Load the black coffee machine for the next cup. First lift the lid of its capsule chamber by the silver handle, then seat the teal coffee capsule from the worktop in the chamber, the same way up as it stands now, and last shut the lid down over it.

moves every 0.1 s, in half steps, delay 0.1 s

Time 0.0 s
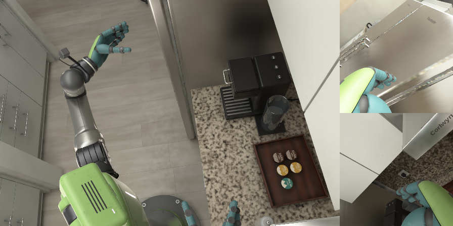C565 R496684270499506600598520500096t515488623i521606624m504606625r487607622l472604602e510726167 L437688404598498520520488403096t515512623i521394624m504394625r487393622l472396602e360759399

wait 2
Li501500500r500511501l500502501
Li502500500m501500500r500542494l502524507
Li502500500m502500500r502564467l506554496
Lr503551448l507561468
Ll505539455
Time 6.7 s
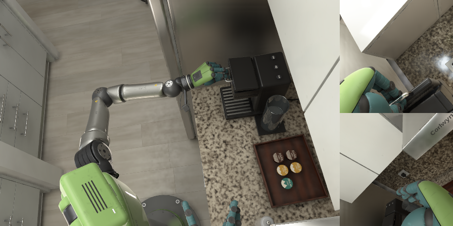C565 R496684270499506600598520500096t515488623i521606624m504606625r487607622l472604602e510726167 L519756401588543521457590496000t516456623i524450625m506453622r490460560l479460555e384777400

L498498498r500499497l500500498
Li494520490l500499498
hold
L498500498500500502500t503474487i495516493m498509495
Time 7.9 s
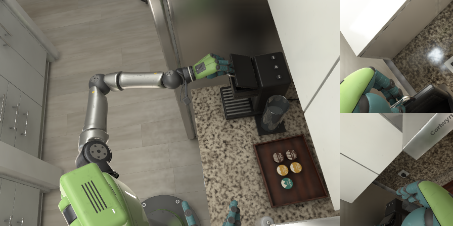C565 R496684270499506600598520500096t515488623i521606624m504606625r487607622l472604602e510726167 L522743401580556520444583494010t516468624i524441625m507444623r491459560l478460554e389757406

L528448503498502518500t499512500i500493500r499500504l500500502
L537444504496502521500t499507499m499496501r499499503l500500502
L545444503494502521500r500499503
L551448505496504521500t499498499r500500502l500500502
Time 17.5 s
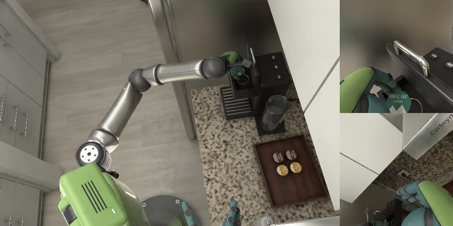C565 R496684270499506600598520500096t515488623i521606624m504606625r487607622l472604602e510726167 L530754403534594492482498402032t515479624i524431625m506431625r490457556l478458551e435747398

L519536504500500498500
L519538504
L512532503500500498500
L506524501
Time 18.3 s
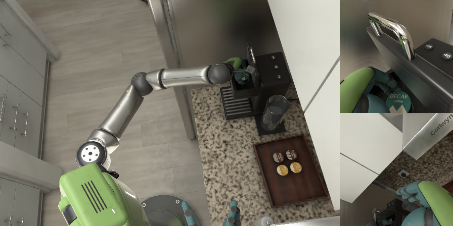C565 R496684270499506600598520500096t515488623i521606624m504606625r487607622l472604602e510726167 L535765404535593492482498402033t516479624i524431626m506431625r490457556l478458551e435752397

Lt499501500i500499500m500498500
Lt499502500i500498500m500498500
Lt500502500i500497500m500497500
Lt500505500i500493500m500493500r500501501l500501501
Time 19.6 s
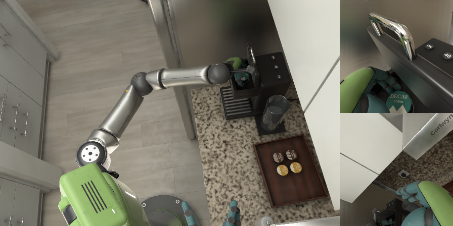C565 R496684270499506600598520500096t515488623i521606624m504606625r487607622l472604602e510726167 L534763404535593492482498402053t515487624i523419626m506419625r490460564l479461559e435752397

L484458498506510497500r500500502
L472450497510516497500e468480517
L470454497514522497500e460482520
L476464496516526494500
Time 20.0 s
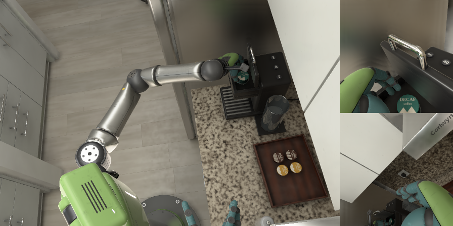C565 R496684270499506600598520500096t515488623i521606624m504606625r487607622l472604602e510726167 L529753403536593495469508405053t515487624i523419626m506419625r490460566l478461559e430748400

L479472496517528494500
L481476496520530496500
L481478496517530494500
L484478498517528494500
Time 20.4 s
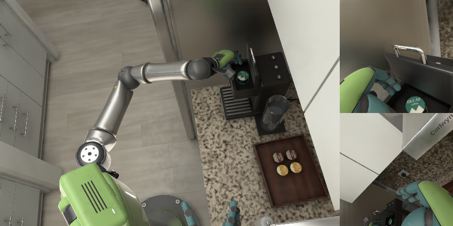C565 R496684270499506600598520500096t515488623i521606624m504606625r487607622l472604602e510726167 L525748402540592500449522417053t515487624i523419626m506419625r490460566l478461559e420748404

L484478498517528494500
L483478496517530494500
L486476497517530494500
L488476499517528494500
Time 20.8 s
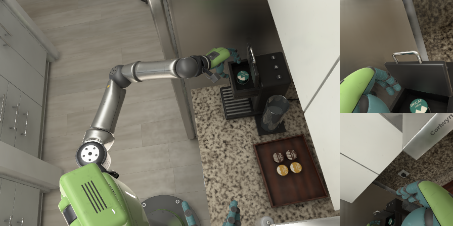C565 R496684270499506600598520500096t515488623i521606624m504606625r487607622l472604602e510726167 L522743402544590503435533432053t515487624i523419626m506419625r490460566l478461559e412748406

L492476499519528494500
L494474499519530494500
L496472500517530494500
L500472500518528496500
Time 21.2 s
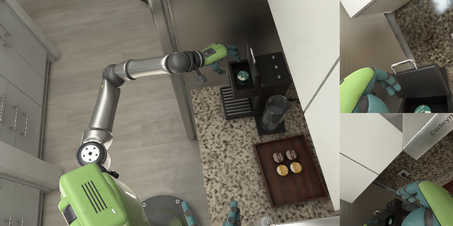C565 R496684270499506600598520500096t515488623i521606624m504606625r487607622l472604602e510726167 L521737402548587505424545453053t515487624i523419626m506419625r490460566l478461559e406747407

L500472500518528496500
L500472500517530494500e482490502
L500472502517530494500
L498474502516526494500
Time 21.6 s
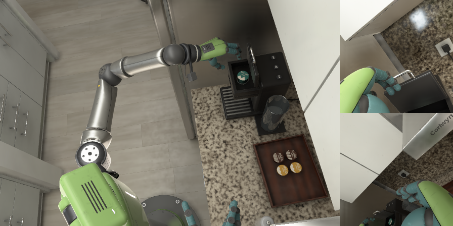C565 R496684270499506600598520500096t515488623i521606624m504606625r487607622l472604602e510726167 L521730402553584506418553481053t515487624i523419626m506419625r490460566l478461559e403745407

L500480500514520495500
L500484500510516497500
hold
L500498500502502500500
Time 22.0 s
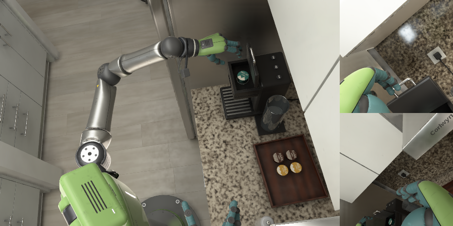C565 R496684270499506600598520500096t515488623i521606624m504606625r487607622l472604602e510726167 L521727402556583505417556492053t515487624i523419626m506419625r490460566l478461559e402745407

hold
hold
L520496502500500498500
L543490504
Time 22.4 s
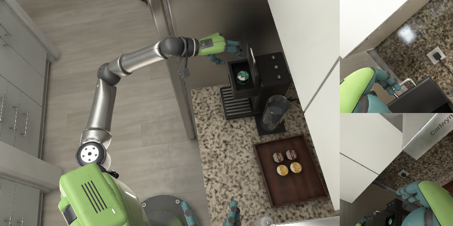C565 R495683270499506600598520500096t515488623i521606624m504606625r487607622l472604602e510726167 L524726402556582506418557492053t515487624i523419626m506419625r490460566l478461559e404745407

L563494504500500498500
L571502507
L565520507
L549536505
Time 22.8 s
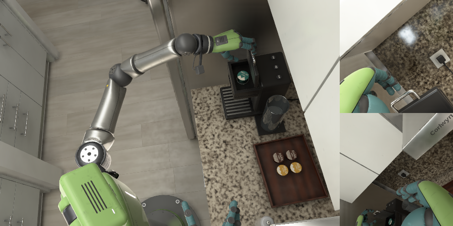C565 R496684270499506600598520500096t515488623i521606624m504606625r487607622l472604602e510726167 L537727403557582505418557492053t515487624i523419626m506419625r490460566l478461559e417745405

L524552504
L502560500e478520504
L470548497
L445534494
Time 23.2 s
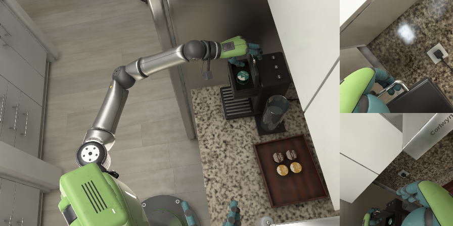C565 R496684270499506600598520500096t515488623i521606624m504606625r487607622l472604602e510726167 L537738403557582506419557492054t515487624i523418626m506419625r490460566l478461559e413749405

L437530492500500502500
L437534492499500506500
L441544494497502510500i500504500
L447552493497502514500m500507499
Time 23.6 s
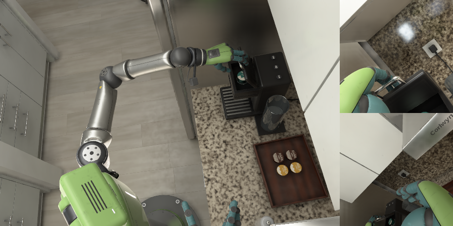C565 R496684270499506600598520500096t515488623i521606624m504606625r487607622l472604602e510726167 L523745402555583506417555491059t515487624i524413626m507413626r491461565l479461559e399750407

L461556494499502514500i500508499m500508499r499499502
L472552497499500510500i500505499m500505499
L482542500499500506500
L492534499
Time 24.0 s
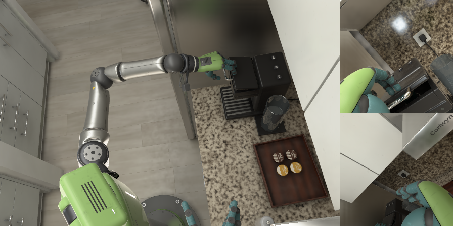C565 R496684270499506600598520500096t515488623i521606624m504606625r487607622l472604602e510726167 L516757401549587505413549491051t515488624i524421625m507420625r490460566l478461559e391751407

L498528500i500499500
L498528500i500498501m499500500
L500534500i500497501
L502542502m500502501
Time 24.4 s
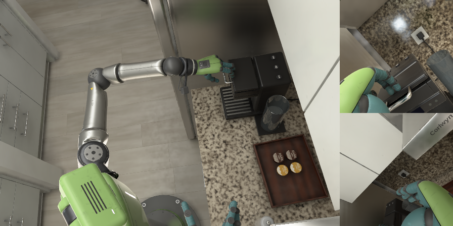C565 R495683270499506600598520500096t515488623i521606624m504606625r487607622l472604602e510726167 L516759401551586505414551492055t515487624i524418625m506417624r490460566l478461559e389752407

L504550502m500504502
L506556501i500502500
L506552501m500506502
Li500504500m500508503
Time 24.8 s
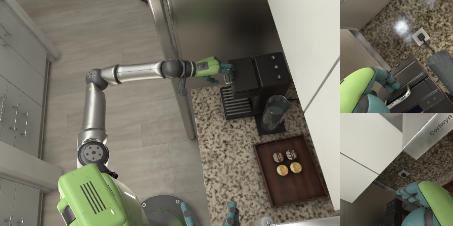C565 R495683270499506600598520500096t515488623i521606624m504606625r487607622l472604602e510726167 L515761401554584506416554492058t515487624i524415625m506414624r490460566l478461559e387752407

Li500506500m500510503
Li500507500m500511503
L508544501t500505500i500502500m500507503
L506524501t500510500i500496501m500502503
L504498502i500495500m500502502
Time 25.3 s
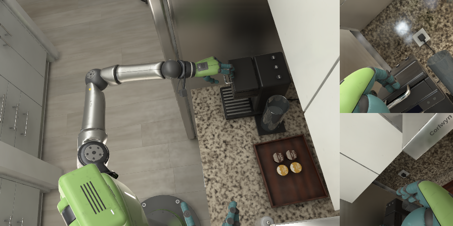C565 R495683270499506600598520500096t515488623i521606624m504606625r487607622l472604602e510726167 L515761401554584506416554492062t515490624i524414625m506411626r490460566l478461559e387752407

L502472502i500495500m500502501
L492446499i500497500e510480503
L463436496m500497499
L439440494m500496498
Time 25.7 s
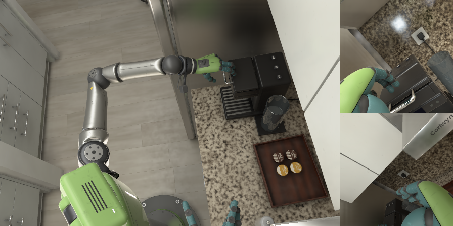C565 R496684270499506600598520500096t515488623i521606624m504606625r487607622l472604602e510726167 L512752401549587505413549491072t515497624i524409626m506412627r490460566l478461559e387748407

L427448493
L427454493
L439464494
L455474495
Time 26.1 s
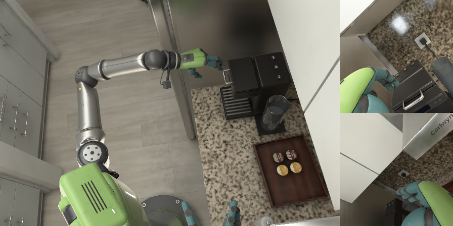C565 R496684270499506600598520500096t515488623i521606624m504606625r487607622l472604602e510726167 L497742400549587505413549491073t515497624i524409626m507409625r490460566l478461559e374743405

L479486496
hold
L500500502
hold
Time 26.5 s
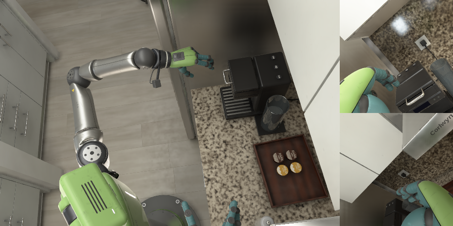C565 R496684270499506600598520500096t515488623i521606624m504606625r487607622l472604602e510726167 L494740399548587505413549492073t515497624i524409626m507409625r490460566l478461559e372742404

hold
hold
hold
hold
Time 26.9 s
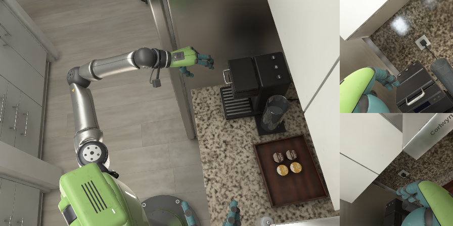C565 R496684270499506600598520500096t515488623i521606624m504606625r487607622l472604602e510726167 L494740399548587505413549491073t515497624i524409626m507409625r490460566l478461559e372742404

hold
hold
hold
hold
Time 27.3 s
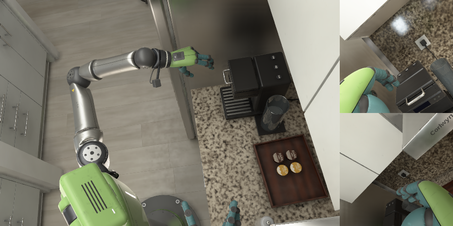C565 R496684270499506600598520500096t515488623i521606624m504606625r487607622l472604602e510726167 L494740399548587505413549491073t515497624i524409626m507409625r490460566l478461559e372742404

done
